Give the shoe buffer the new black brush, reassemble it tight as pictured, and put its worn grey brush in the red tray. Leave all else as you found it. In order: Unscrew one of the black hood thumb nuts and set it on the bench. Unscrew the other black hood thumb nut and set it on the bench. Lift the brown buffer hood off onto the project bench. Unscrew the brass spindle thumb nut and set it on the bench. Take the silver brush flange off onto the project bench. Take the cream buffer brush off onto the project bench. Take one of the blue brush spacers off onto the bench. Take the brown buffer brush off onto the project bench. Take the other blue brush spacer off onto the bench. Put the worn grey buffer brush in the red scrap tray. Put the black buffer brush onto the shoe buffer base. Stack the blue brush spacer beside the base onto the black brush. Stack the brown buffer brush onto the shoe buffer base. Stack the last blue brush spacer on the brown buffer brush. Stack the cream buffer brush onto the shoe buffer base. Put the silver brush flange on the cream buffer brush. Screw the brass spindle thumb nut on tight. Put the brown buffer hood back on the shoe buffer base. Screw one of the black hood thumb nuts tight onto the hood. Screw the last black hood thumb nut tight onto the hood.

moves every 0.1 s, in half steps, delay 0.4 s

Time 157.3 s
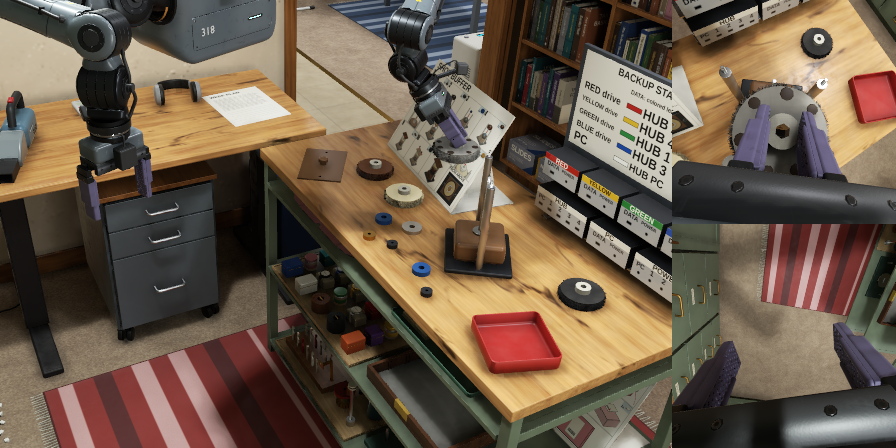C532 R416673538500600500565500576094e350583560 L579691648561579489482500402029e567600711

B512510480
B520516465
B527522452
B533527441
B537530434
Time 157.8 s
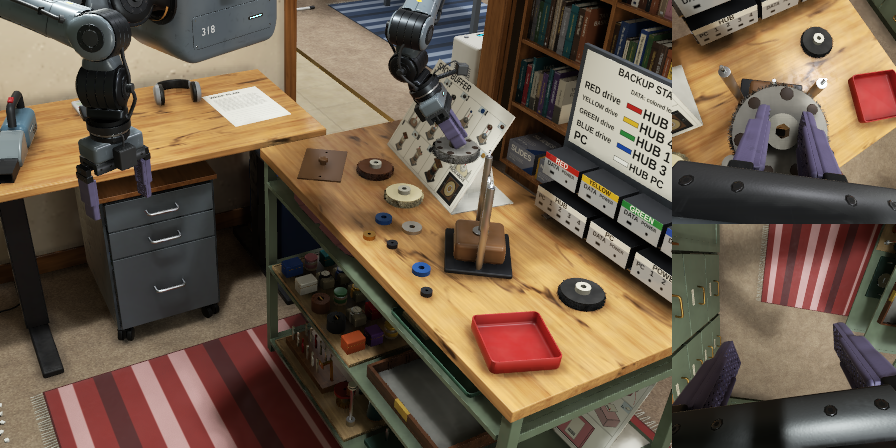C532 R416673538500600500566500576094e350583561 L579691647560579488481500402029e568600710

B540531430
B541532429
B539531432
L500500500 B535528437
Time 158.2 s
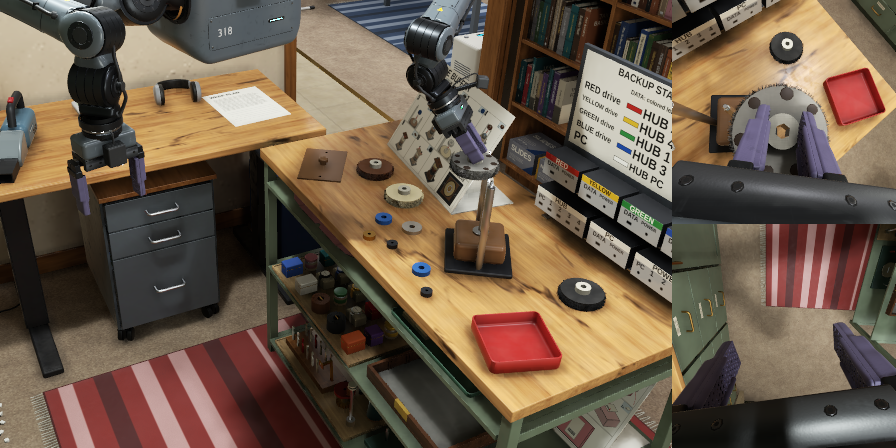C532 R412673541500600500575500566094e349583573 L588691626558579480468500405029e586600691

B530524446
B524519457
B516513470
B508506485
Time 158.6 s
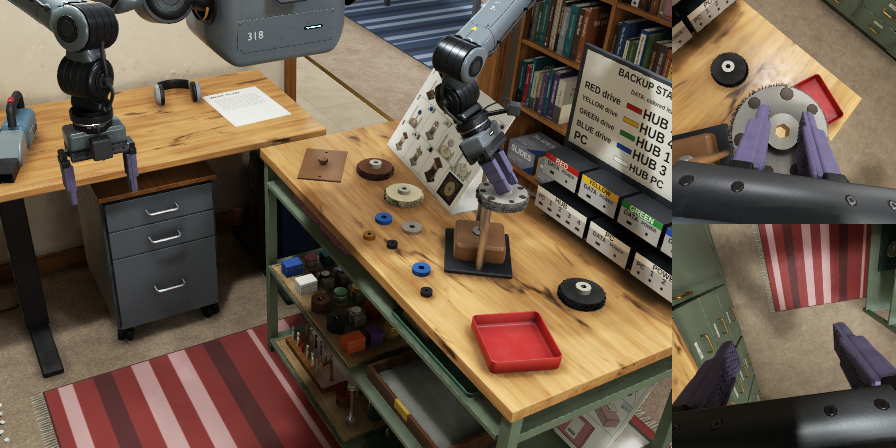C532 R407673547500600500588500548094e352583592 L597691593553579468448500414029e608600656

hold
hold
hold
hold
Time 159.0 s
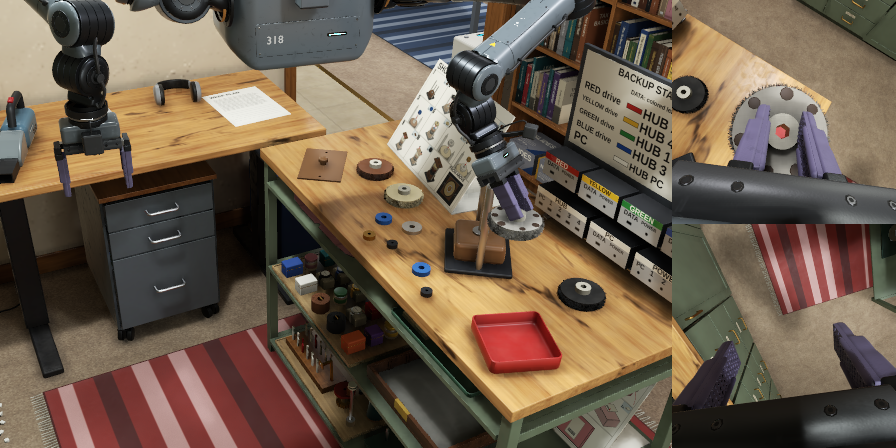C532 R403673552500600500593500536094e355583603 L599691570548579461437500422029e618600632

L500496500
L500476500e496474501
L500466500e494460501
L502514498e493490491
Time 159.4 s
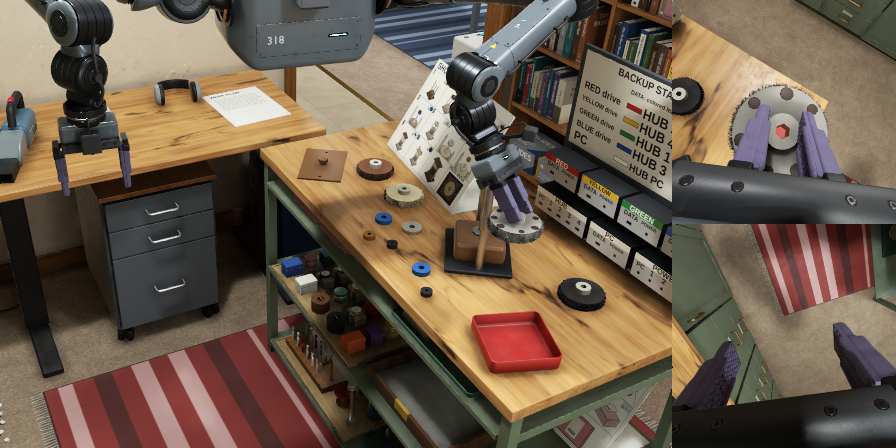C532 R403673552500600500594500535094e355583603 L598691570548579461437500423029e618600631

L499580496
L497614496
L500620498
L500622498e497588492
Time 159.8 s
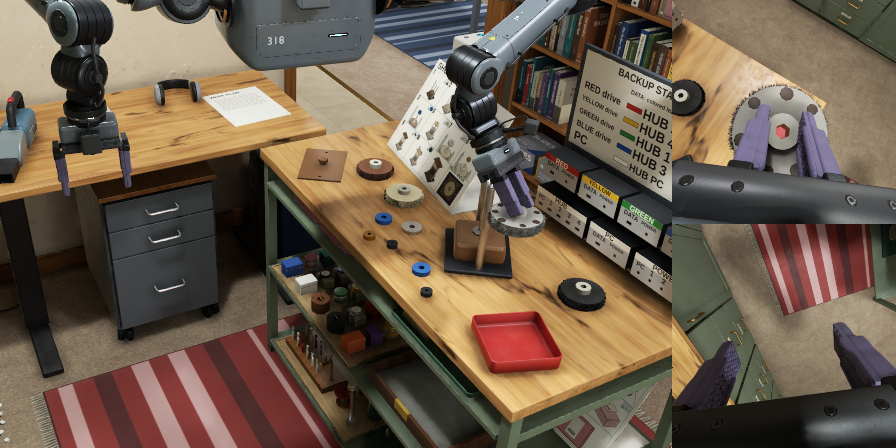C532 R403673552500600500594500535094e355583603 L598687569547579461437500423029e618596631

L500624498e499600506
L500620500e495588507
L500612500e486570498
L500588498e486556500
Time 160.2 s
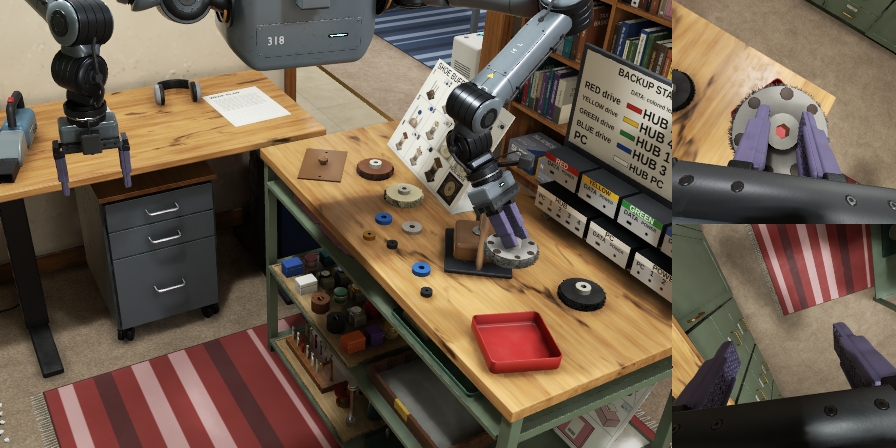C532 R403673552500600500594500535094e355583603 L598708569548579461437500422029e616608626

L500560498500502500500e493544507
L500532500
hold
hold
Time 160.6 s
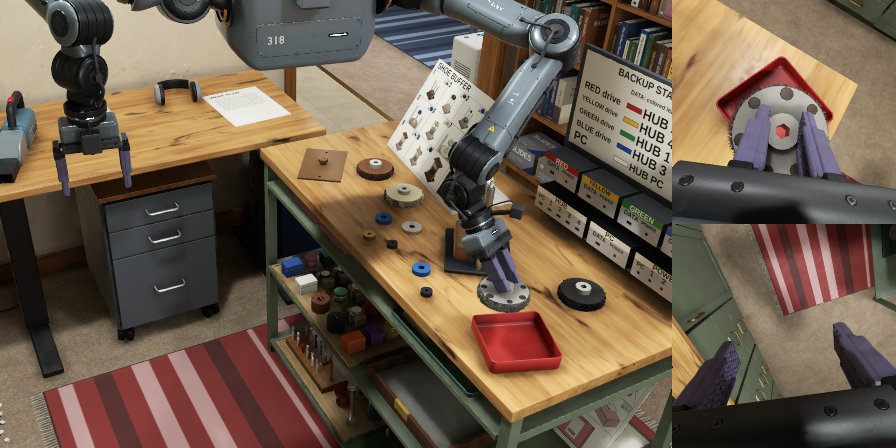C532 R403673552500600500594500535094e355583603 L598735568548579461437500422029e613627625

hold
L517504489
L535512477
L542530471e501516510
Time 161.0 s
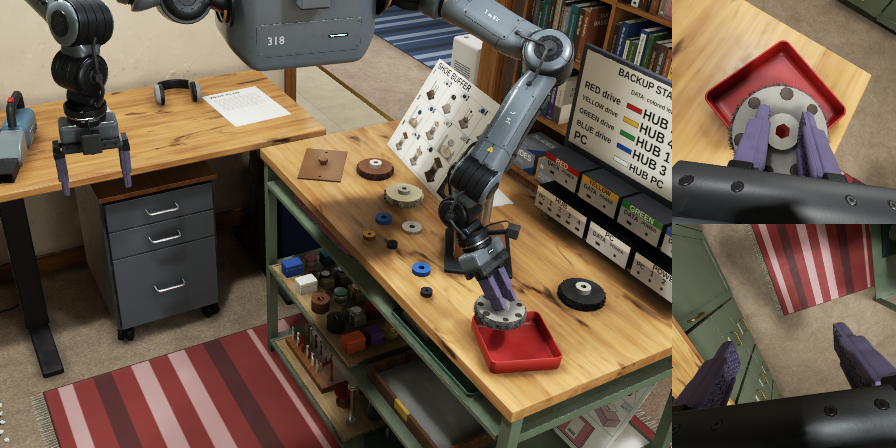C532 R403673552500600500594500535094e355583603 L598743568548579461436500423029e612633626

L539548476e493532509
L525556488
L505550495
L498540500
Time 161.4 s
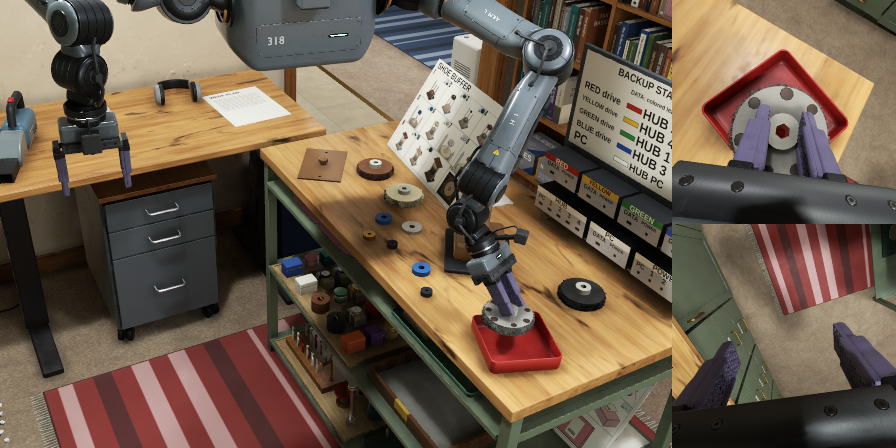C532 R403673552500600500594500535094e355583603 L603745565548579461436500423029e612633626

L498526502500500502527
L500514502
hold
hold
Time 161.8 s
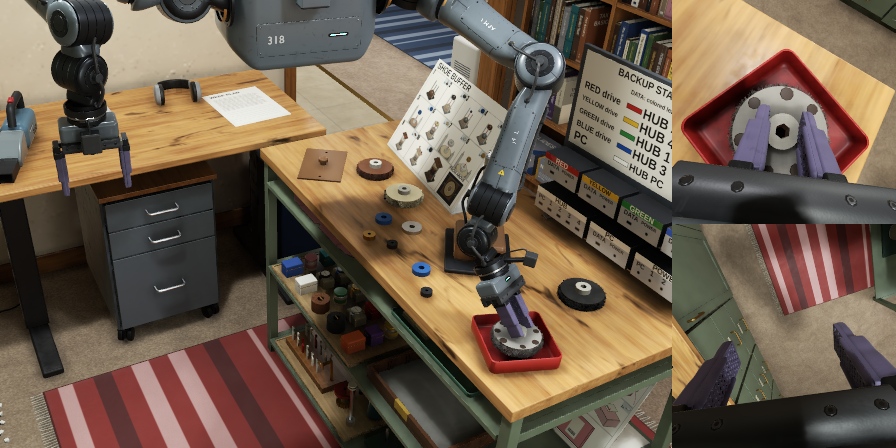C532 R403673552500600500594500535094e355583603 L607757562548579461436501423029e609640626

L500500500
hold
hold
hold
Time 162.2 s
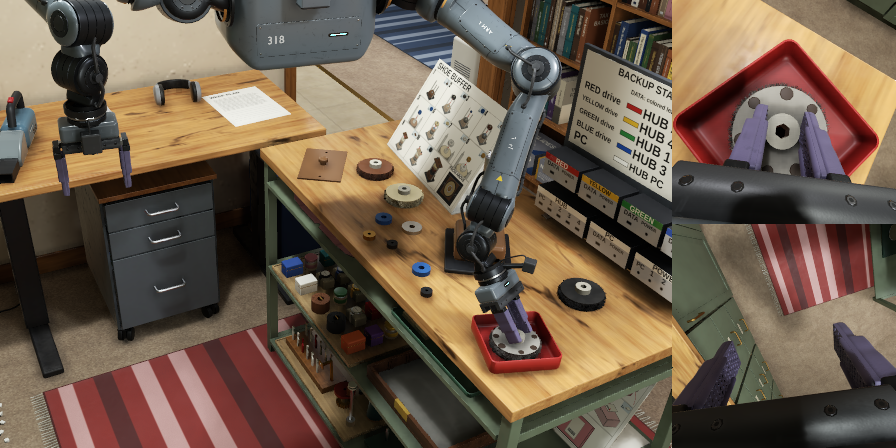C532 R403673552500600500594500535094e355583603 L607759563547579461436500423041e608642626

L500476500
L505452503
L525432519500498498500
L542426538500496500500
L563434557500496500500e562454580
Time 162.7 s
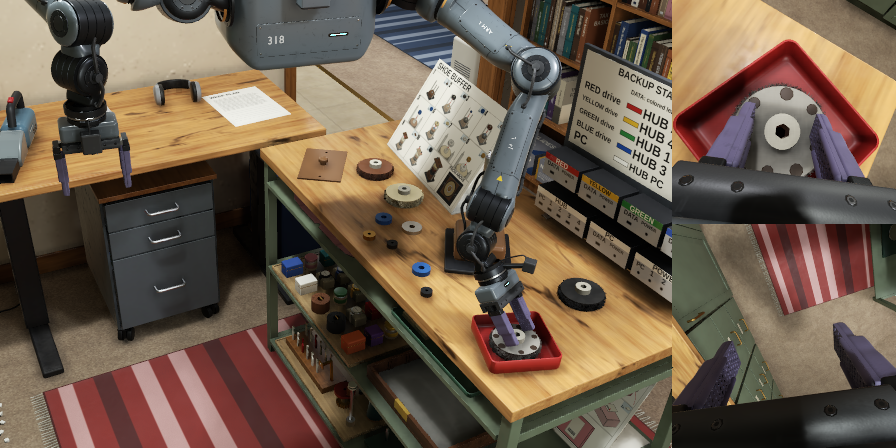C532 R403673552500600500594500535094e355583603 L608759563547579461436500423056e608642626

L577446571500494500500
L581454581500492500500e555464609
L584454578500494500500e543466615
L587462580500494500500e532472617
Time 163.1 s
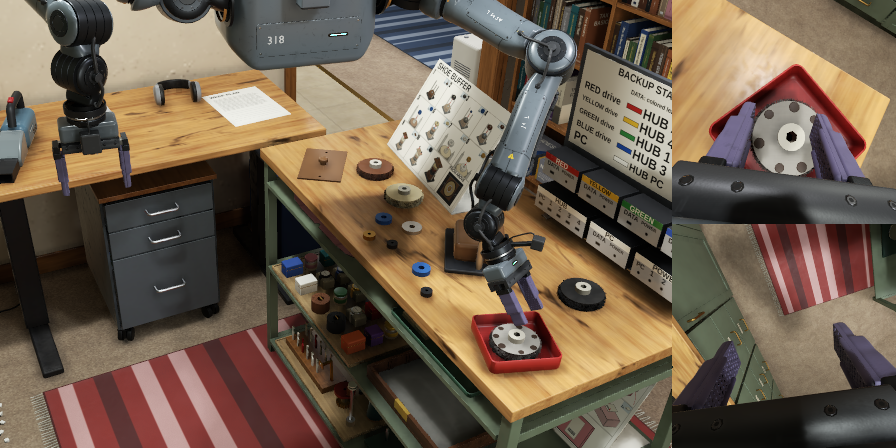C532 R403673552500600500594500535094e355583603 L612746567548579462437500422056e616633632

L587474580500492500500e521480612
L585502580500492500500
L580526577500494500500
L566556561500496500500
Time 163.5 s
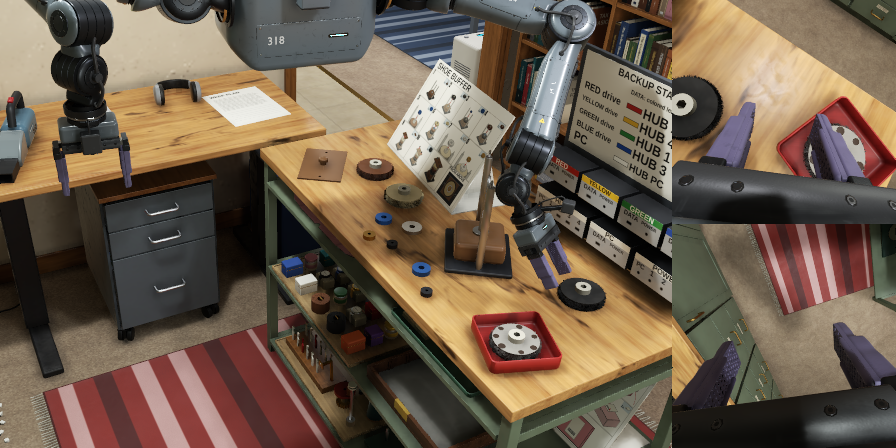C532 R403673552500600500594500535094e355583604 L629735584549579464441500419056e628624656

L547576544500496500500e494534499
L521570521e493536483
L505550509
L500524500
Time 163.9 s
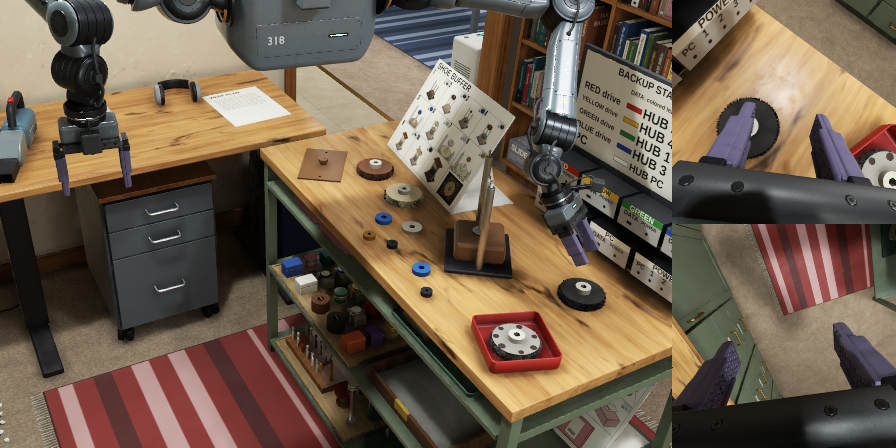C532 R403673552500600500594500535094e355583604 L648734601551579467446500416056e630622676

hold
hold
L500500500
L500504500500502500500
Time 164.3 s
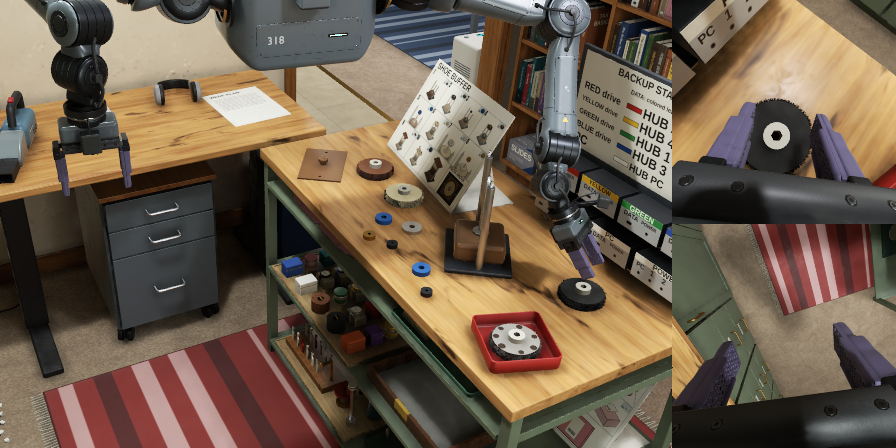C532 R403673552500600500594500535094e355583603 L654748607552579468447500415056e629628673

L498516498500522500500e498508510
L496528499500542500500e496514517
L496536503500550498500e494520517
L496538501498550498500
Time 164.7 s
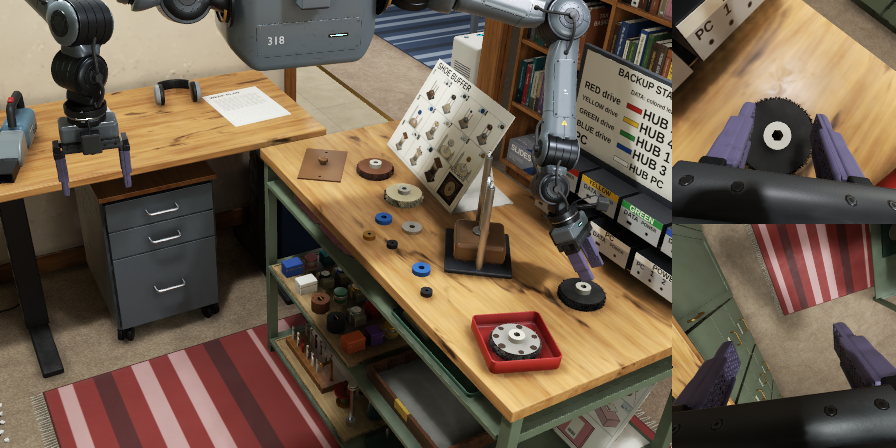C532 R403673552500600500594500535094e355583603 L654749607552579468447500415056e629629673

L496532501498532500500
L498524498500510500460
L498516498500502500460
L500506500500500500460
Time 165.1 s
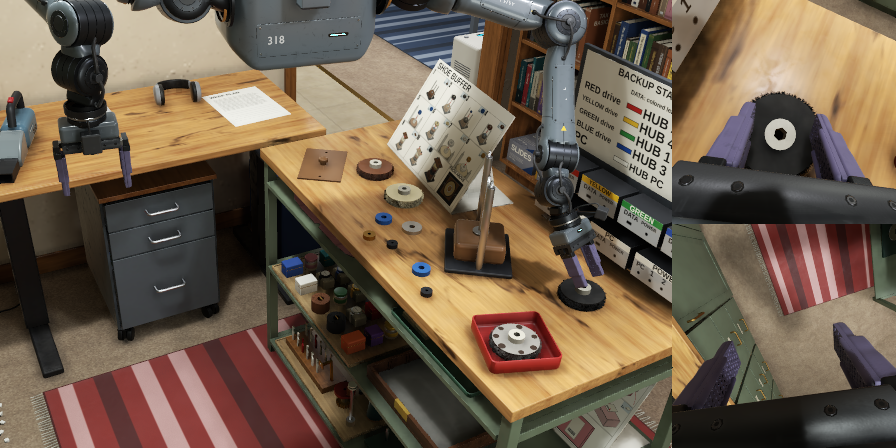C532 R403673552500600500594500535094e355583603 L654756607540579454424501435056e628632675

hold
L500500500500500500460
L500500500500500500468
hold
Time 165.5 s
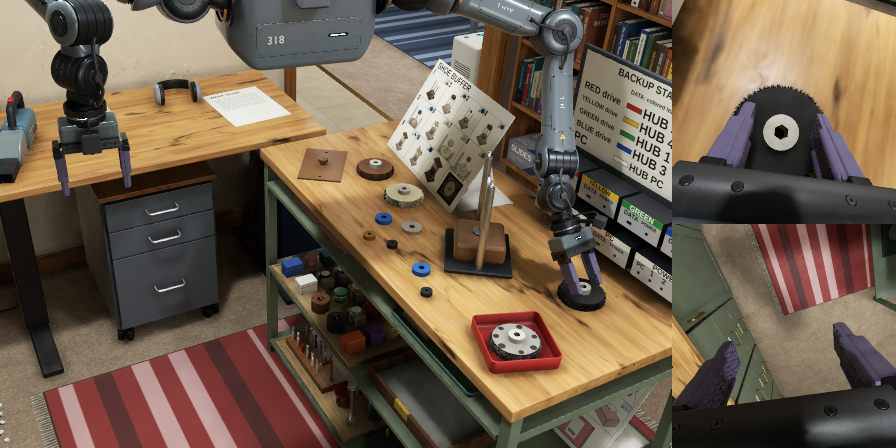C532 R403673552500600500594500535094e355583603 L653760607536579450418500442054e627636673

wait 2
L500472498
L495442493500498500500
L486414476500494500500
L469400456500492500500
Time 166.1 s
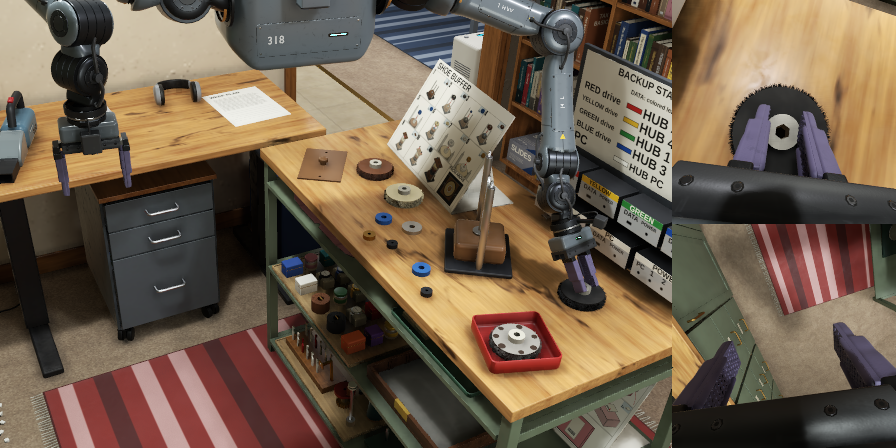C532 R403673552500600500594500535094e355583603 L653760607536579450418500442029e627636673

L454394438500488500500
L447396429500486500500
L446398425500486500500
L446398425500486500500
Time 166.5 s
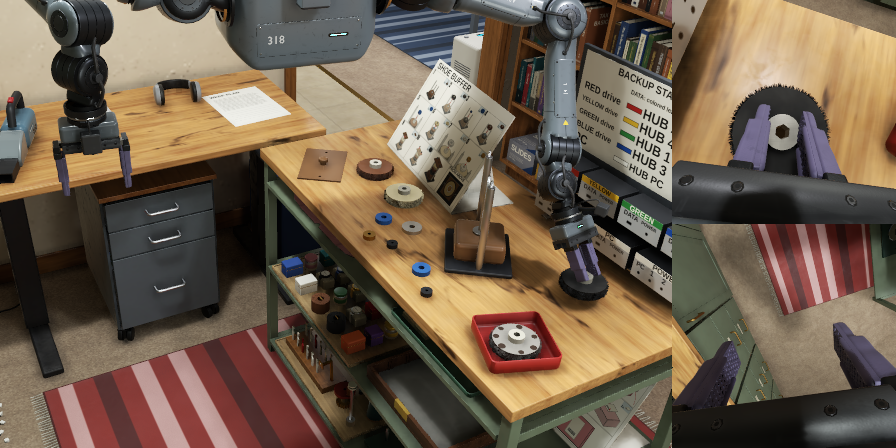C532 R403673552500600500594500535094e355583603 L652749605537579451420501440029e629628679

L447398427500486500500e502484443
L444398425500484500500e502482421
L446398425500484500500e494484404
L446398425500484500500e486480391
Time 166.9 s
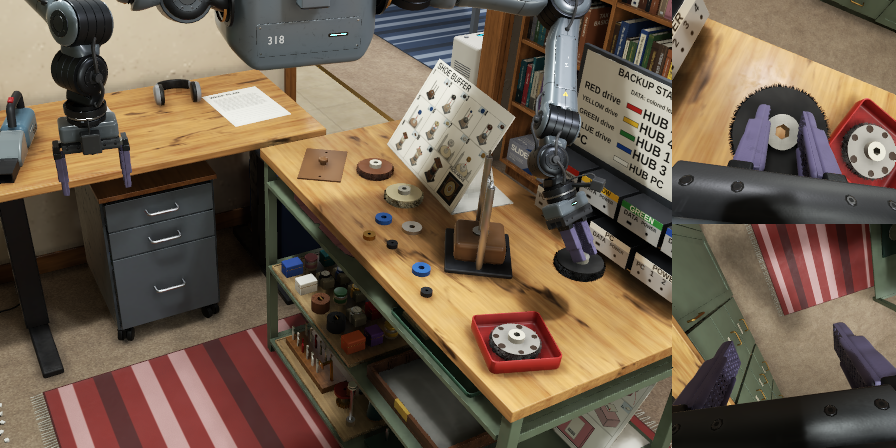C532 R403673552500600500594500535094e355583603 L641726591541579455426500433029e630622680

L446402425500484500500e481474384
L447414429502484500500e470466381
Re500500500 L460464449502488500500e470470407
L477514469500494500500e479484442
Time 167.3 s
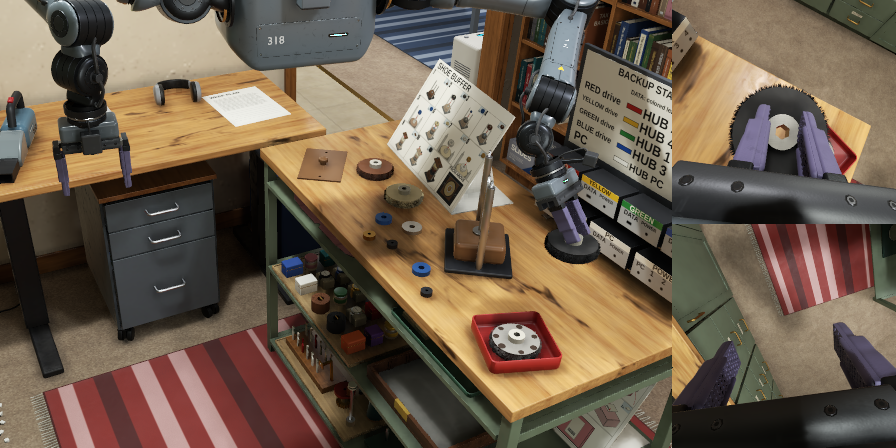C532 R403673552500600500594500535094e355583603 L629704575546579459433500426029e630618666

Re501504504 L490524489e488498473
L497504494500498500500
hold
hold
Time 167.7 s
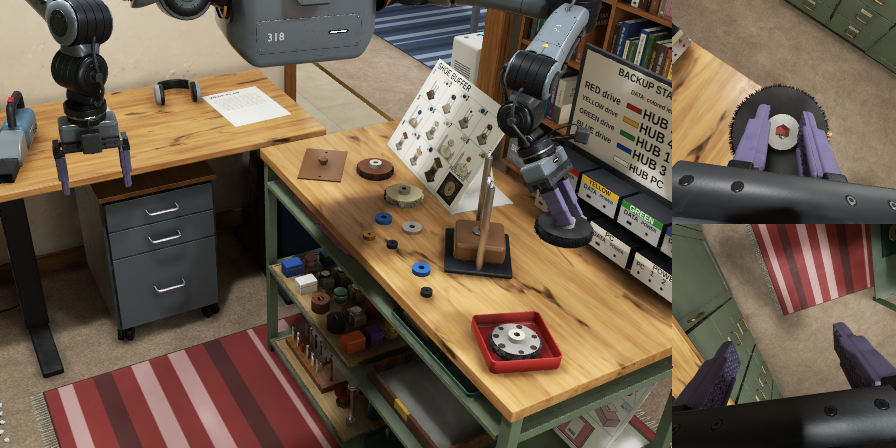C532 R403673552500600500594500535094e355582603 L619688560550579464441500419029e625611643

hold
hold
B498498504
B492493514
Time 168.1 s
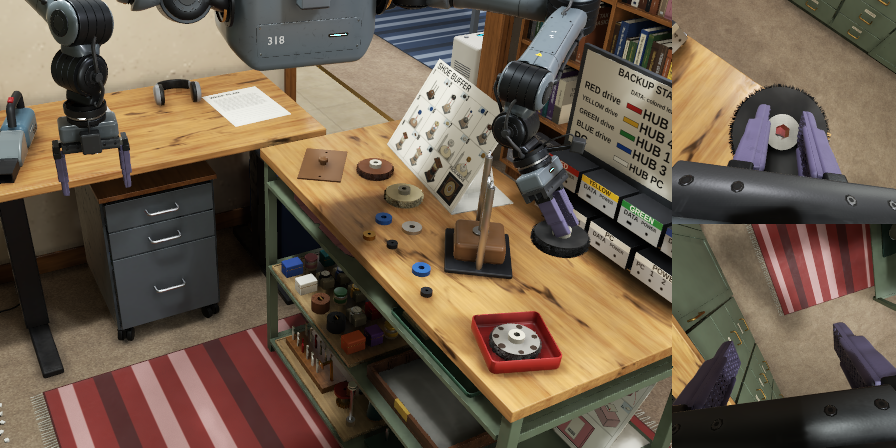C532 R403673552500600500594500535094e355583603 L618691559550579465442500418029e623611639

B484486528
B477478543
B471472555
L498500500 B466467563
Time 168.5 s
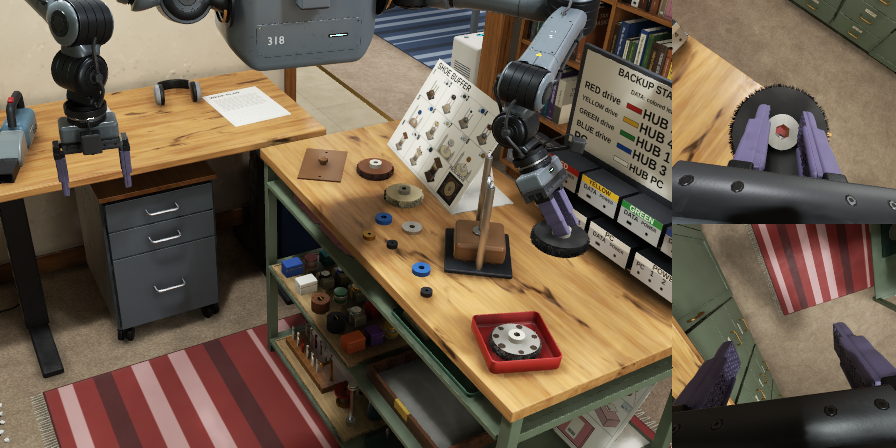C532 R403673552500600500593500535094e355583603 L618691560550579465443500418029e623611640

B463464568
B462463571
B463465569
B466467564
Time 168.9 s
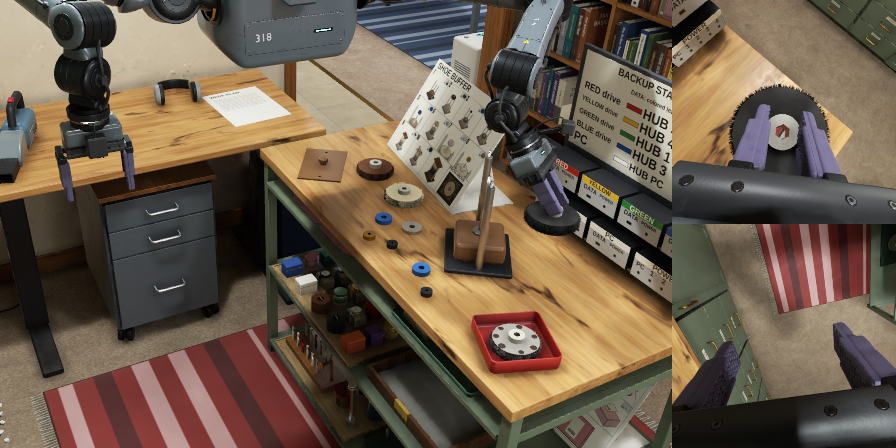C532 R406673548500600500588500547094e352583593 L618691582554579471453500412029e613611662

B470471557
B476477546
B483484533
B491491518
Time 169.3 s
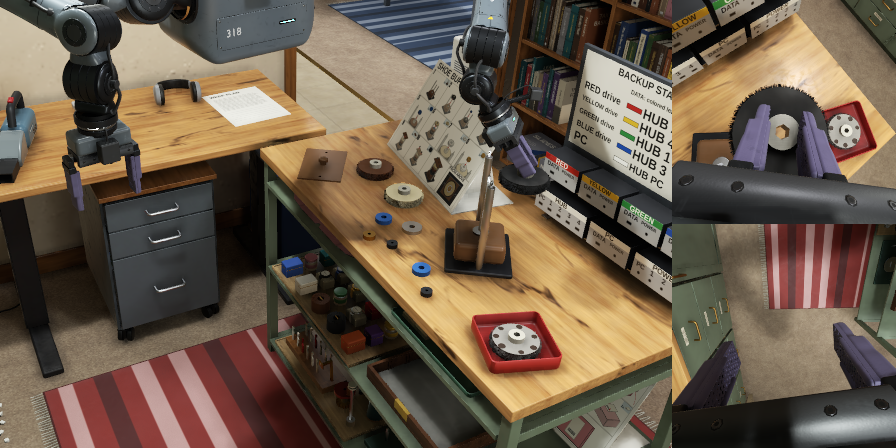C532 R410673543500600500577500564094e349583575 L610691621559579483473500404029e589611699

hold
hold
hold
hold
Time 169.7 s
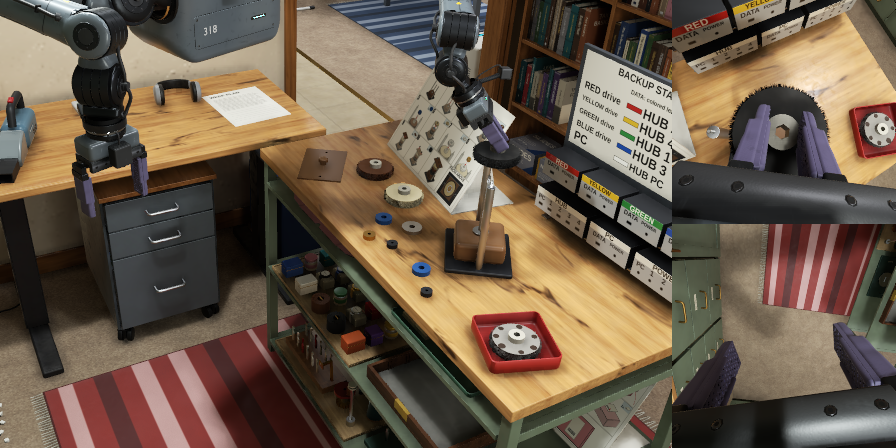C532 R414673540500600500566500575094e349583563 L601691646561579492487500401029e569611720

hold
L500472500e500472498
L500458500e499448494
L498504502e499474492
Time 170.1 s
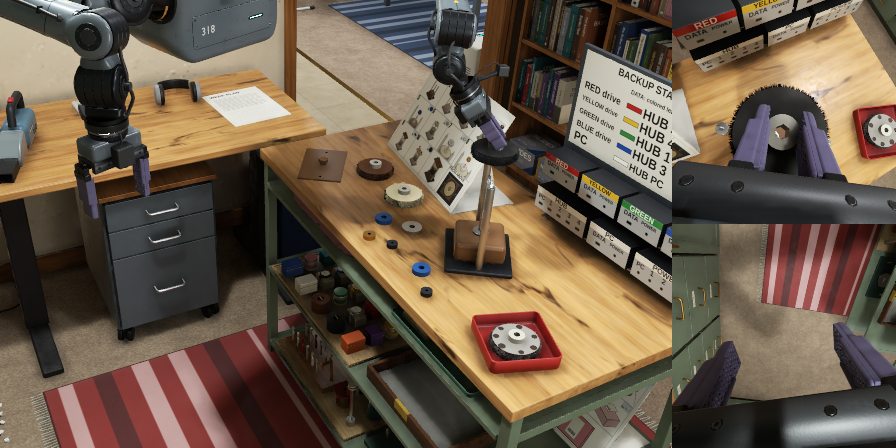C532 R415673539500600500566500575094e349583562 L601691647561579493488500401029e568611721

L497566505e499516490
L495580505
L498556500
L500530502e503522504
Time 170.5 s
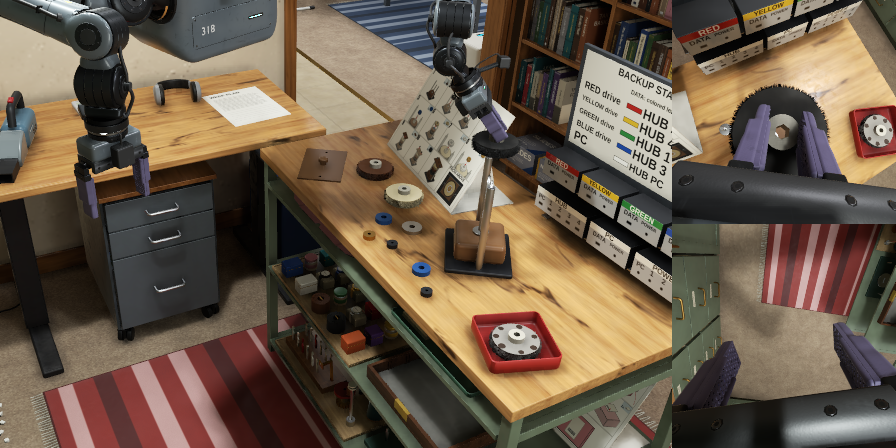C532 R415673539500600500566500575094e349583562 L601686647561579492488500401029e568606720

hold
hold
hold
hold
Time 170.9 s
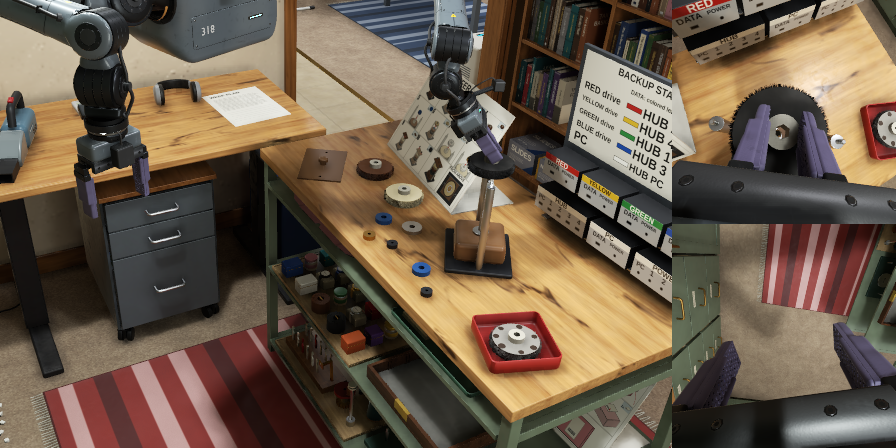C532 R415673539500600500566500575094e349583562 L600700648561579493488500401029e568610718

hold
hold
L502498498
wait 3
L500512500
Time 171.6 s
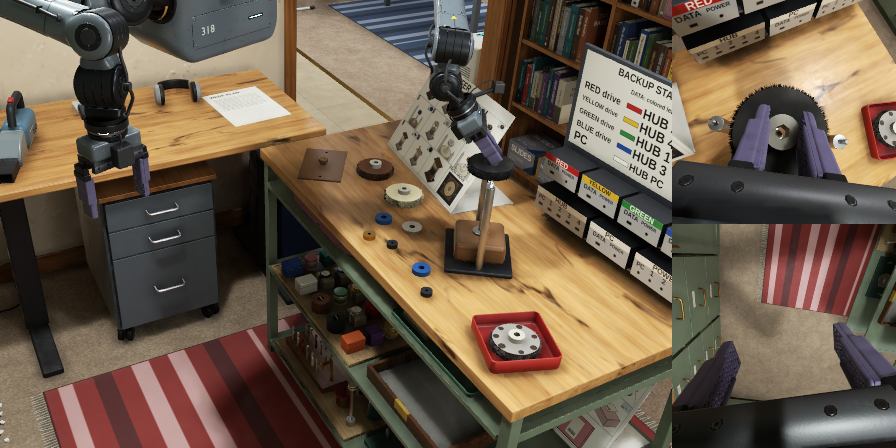C532 R415673539500600500566500575094e349583562 L600701648561579493488500401029e568612719

L498524500
L498528500
L500528500
L500530500
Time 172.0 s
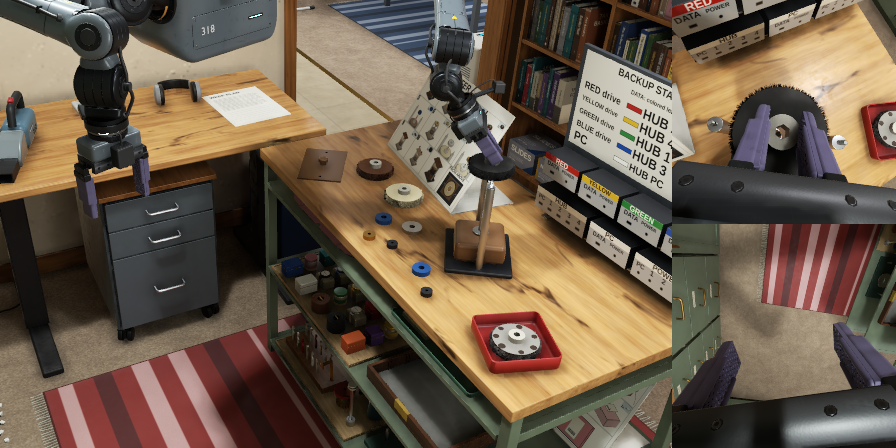C532 R415673539500600500566500575094e349583562 L600701648561579493488500401029e568612718

L500534500
L500548500
L498568500
L500588500
